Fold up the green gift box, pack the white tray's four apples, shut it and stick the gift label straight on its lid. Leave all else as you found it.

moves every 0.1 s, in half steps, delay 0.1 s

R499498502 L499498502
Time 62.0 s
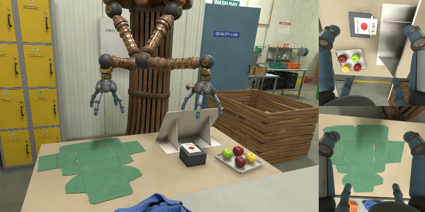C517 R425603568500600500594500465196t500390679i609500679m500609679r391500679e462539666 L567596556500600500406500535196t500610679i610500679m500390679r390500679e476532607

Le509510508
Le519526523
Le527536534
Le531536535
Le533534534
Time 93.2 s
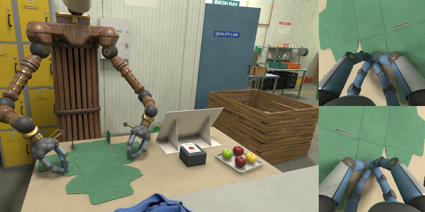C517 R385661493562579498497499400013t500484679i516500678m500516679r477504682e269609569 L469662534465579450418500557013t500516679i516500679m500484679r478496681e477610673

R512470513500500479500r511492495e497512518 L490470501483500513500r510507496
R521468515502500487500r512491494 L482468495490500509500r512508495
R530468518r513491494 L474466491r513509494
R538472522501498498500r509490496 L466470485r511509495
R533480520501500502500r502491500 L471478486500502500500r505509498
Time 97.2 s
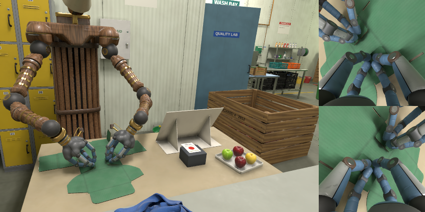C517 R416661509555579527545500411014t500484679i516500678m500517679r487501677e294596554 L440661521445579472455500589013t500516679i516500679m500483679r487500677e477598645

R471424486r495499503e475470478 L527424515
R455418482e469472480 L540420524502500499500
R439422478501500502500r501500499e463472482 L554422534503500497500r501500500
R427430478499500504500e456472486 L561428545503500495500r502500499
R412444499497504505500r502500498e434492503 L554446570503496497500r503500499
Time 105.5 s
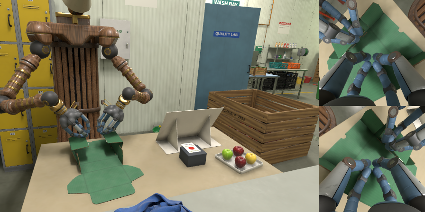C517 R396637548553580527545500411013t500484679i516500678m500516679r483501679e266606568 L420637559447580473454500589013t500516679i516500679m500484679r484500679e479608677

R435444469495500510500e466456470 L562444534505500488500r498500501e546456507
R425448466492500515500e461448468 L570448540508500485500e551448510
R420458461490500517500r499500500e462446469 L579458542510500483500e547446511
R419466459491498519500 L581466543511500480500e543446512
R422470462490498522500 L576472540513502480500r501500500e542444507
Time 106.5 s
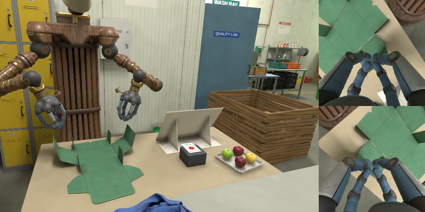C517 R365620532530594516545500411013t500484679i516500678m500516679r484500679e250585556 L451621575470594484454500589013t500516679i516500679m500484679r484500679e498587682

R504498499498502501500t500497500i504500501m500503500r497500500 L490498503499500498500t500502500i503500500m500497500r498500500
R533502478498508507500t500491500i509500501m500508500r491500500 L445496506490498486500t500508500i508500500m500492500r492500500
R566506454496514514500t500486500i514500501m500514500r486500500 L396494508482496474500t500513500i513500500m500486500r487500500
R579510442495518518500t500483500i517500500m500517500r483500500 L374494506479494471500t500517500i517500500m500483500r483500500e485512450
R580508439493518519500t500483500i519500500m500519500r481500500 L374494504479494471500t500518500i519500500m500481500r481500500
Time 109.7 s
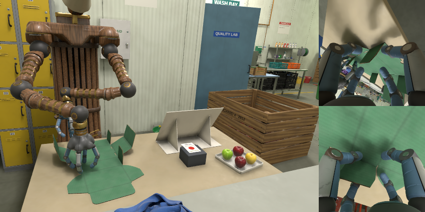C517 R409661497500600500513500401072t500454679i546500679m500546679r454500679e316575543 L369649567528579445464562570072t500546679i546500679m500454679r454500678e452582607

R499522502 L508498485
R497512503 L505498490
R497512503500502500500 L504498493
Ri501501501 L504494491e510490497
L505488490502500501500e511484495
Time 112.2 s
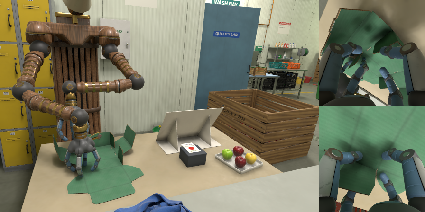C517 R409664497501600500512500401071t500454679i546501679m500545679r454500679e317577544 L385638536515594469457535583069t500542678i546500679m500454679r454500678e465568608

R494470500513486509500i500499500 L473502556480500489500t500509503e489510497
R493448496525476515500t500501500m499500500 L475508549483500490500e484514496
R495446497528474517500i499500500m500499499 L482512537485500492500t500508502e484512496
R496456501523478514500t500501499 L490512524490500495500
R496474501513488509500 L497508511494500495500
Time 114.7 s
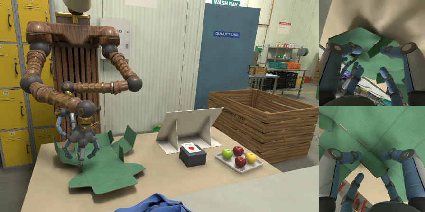C517 R404648502477596515534522408079t500454679i546500679m500553680r454500679e330565543 L379639548524585453461552576070t500543678i546500679m500454679r454500678e462571607

R487472539500510506500m500487498
R483474542501516502500m500485497 Lt500505502
R482480545502518501500m499484497 L501504498
R482488547504518499500m499482496 Lt500506502
R482494547505518496500m499482496e465520500
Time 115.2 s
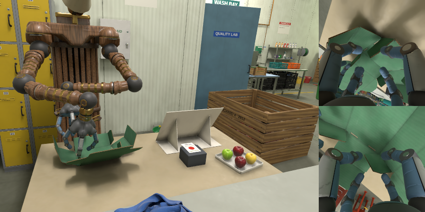C517 R401640512476596514523519405077t500454679i546500679m501550680r454500679e322565540 L379638548524585453461552575070t500544678i546500679m500454679r454500678e462572607

R482500545507518494500m499486497e461510495 Lt500506502
R483502542508518491500e456502492
R484502538507516490500m499496499e455510496 L502502499
R483504534505512488500m500500501 L501500502
R483510534494506487500m500503501 L500498506
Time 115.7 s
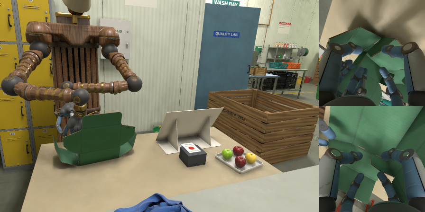C517 R397640522487597519510520403062t500454679i546500679m500535676r454500679e308568538 L379638549524585454461552575074t500547679i546500679m500454679r454500678e462571607

R483516534482502487500m500505502 L498494509
R486516531480502489500m500507502 L494486514t500499500e501492496
R490512524485500492500m500509503 L490478524t500497499e498490494
R493512519488500493500m500509503 L488464543e499494496
R494514514490500495500m500509503 L489452562t500497499e502472487
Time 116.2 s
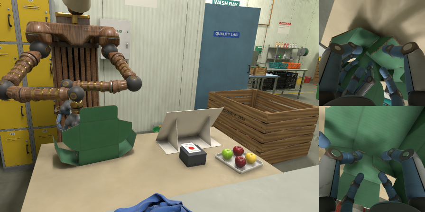C517 R394643529498600504510504401065t500454679i546500679m500539677r454500679e293575541 L377635553525585453461553575074t500548680i546500679m500454679r454500678e461570607

R496510509495500497500m500510503 L514448569502500501500e527424484
Rm500511504 L546454566507500502500e557412504
Rm501511504 L578464559509500504500e585440542
Rm501512504 L598472550512498505500e602464572
Rm501513504 L603476547514498506500e606470590
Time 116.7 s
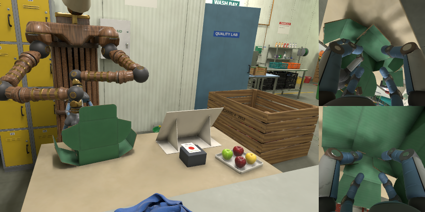C517 R393644530500600499510499400067t500454679i546500679m499541677r454500679e290577541 L388623570522587456460549577072t500546679i546500679m500454679r454500678e472555608

Rm501514504 L603476545512500505500e601470602
R500506500502500499500m502515505 L600482542512500505500e592468608
Rm502515505 L596494535509498504500e579470606
Rm502516505 L584520517507498502500e559486593
Rm502516505 L571544500e540510578
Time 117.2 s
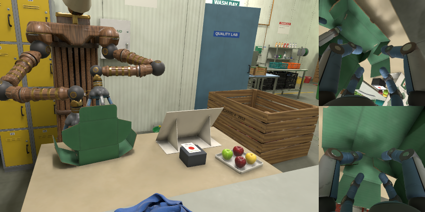C517 R394643530500600499510499400069t500454679i546500679m499543678r454500679e290577542 L415619581518592464458540581072t500546679i546500679m500454679r454500678e499547636

Rm502516505 L557556489e522532562
Rm502517505 L544556485e513534546
L524534489500500500500
L506510498
Rm501512503
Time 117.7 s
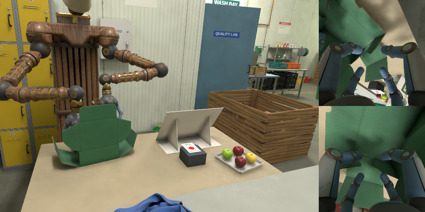C517 R394644530500600499510499400074t500454679i546500679m500548680r454500679e290577541 L428632578517592466457538582072t500546679i546500679m500454679r454500678e505552652

Rm501511503 L496498501
hold
hold
Rm501510502 L498498499
hold
Rm501509502
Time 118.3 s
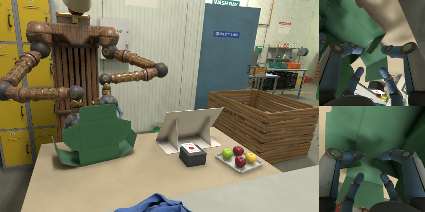C517 R394644530500600499510499400074t500454679i546500679m500548679r454500679e290577541 L427632578517592466457538582072t500546679i546500679m500454679r454500678e505552652

hold
hold
Rm501508503 L500520485500496500500
L502538472499492498500
L503534476
Rm500507502 L505520482500498500500
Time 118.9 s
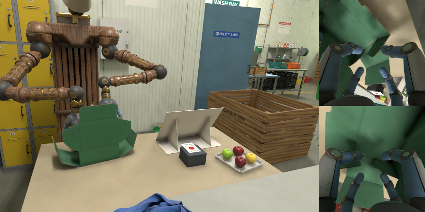C517 R394644530500600499510499400073t500454679i546500679m500547679r454500679e290577541 L428637574519592466455539580072t500546679i546500679m500454679r454500678e503556650

L512506478502500501500e498494494
L516500470505500503500e502486493
L516496468506500505500e500490494
Rm500506502 L516498470506500505500e500490494
Rm500505502 L516502470505500503500t500502500
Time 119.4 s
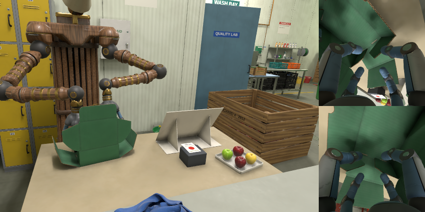C517 R394644530500600499510499400074t500454679i546500679m500548679r454500679e290577542 L431638567517594471453534582071t500544678i546500679m500454679r454500678e503555648

L516502470505500503500
Rm500505502 L515504473503500503500t500503501
R498506501m500505502 L513506473502500501500t500503501
Rm500504502 L513508473502500501500t500503502
L513508473t500504502
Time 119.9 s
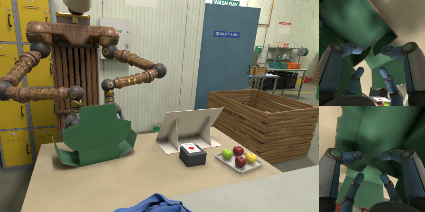C517 R394644530500600499510499400074t500454679i546500679m500547679r454500679e290577542 L436638559514596476453528584071t500544678i546500679m500454679r454500678e502553645

L514510475502500501500e494498487
Rm500504502 L512514476502500501500t500504502e494498485
L512514478501500502500t500505502
L510512483501500502500
Rm500503502 L505510490
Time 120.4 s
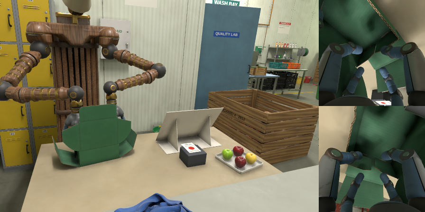C517 R394644530500600499510499400073t500454679i546500679m500547679r454500679e290577541 L440641552511597479452523584071t500545679i546500679m500454679r454500678e501553642

L501506498t500505502
hold
hold
R491504498511482501500
R484500496518464499500m499502501
R479502494517450495500e480488495
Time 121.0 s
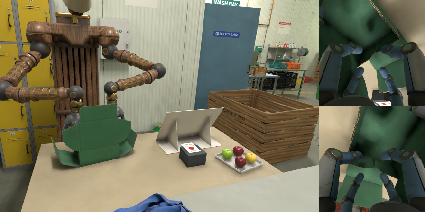C517 R393643530500600501515501401073t500454679i546500679m500547679r454500679e289576541 L440641552511597480452523585072t500546679i546500679m500454679r454500678e501553642

R476504490514446490500e472490498
R482508495507466488500 Lt500504501
R492510500503490489500
R497512503500498494500 Lm501500500
R499512504497500497500m500502501 L501502502
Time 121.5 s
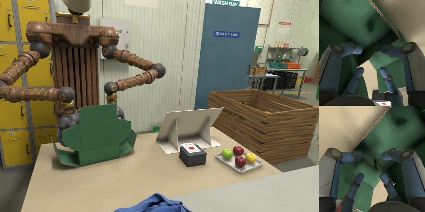C517 R389643528508599509547504412072t500454679i546500679m500546679r454500679e281576542 L440641552511597480452523585073t500546679i546500679m500454679r454500678e501553642

L500478506
Rt500499501 L501450512500498500500
Rt500500501i496500499m500496499r503500499 L516436520500490506500t500498499m499500500e521472527
R499512502t500503500i492500498m500491498r508500498 L535440527502482514500t500497499e530478552
Rt500504499i492500498m500490497 L554464534505472524500t500497499e530504575
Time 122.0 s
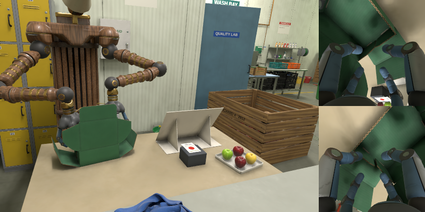C517 R389643529509599508547503412072t500455678i545500679m500546679r454500678e280577542 L441632554510597479448523583076t500549680i546500679m501454679r454500678e503549645

Rm500495499 L566486535505466532500e526528590
Rt500502500i500499500m500501500r501500500 L571498536506462534500e522538596
Rt500500501i503500501m500504502r498500501 L569500536506462534500e516534591
Rt500497502i508500502m500508502r493500502 L569502536506462534500e509536587
Rt500496503 L568502534506462534500e503538582
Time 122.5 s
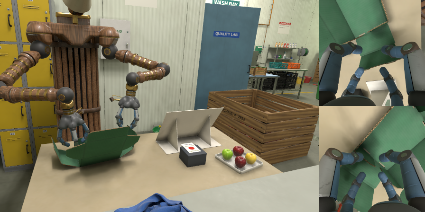C517 R389644529508599509547504412062t500457677i539500677m500539677r461500677e280577542 L458627564488598484422500562073t500546679i546500679m500454679r454500678e510554670

L566506535506464534500e497540576
R500510500t500496502 L565516535505466530500e491542569
Rt500495502 L550540527502474522500e487544548
L528564517502484514500e484546523
Rt500495502 L510572505502492506500e483542505
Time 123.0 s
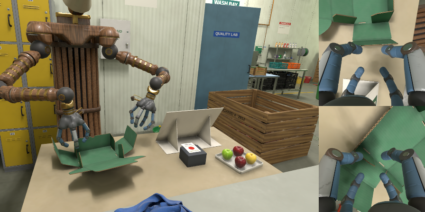C517 R389643529508599510547505412070t500456678i546500679m500545679r455500679e281576542 L475632573465591480410473533073t500546679i546500679m500454679r454500678e509565691

L500566500e486532496
Rt500495502 L496540501e492518494
Rt500495503 L496510501
Rt500494503
hold
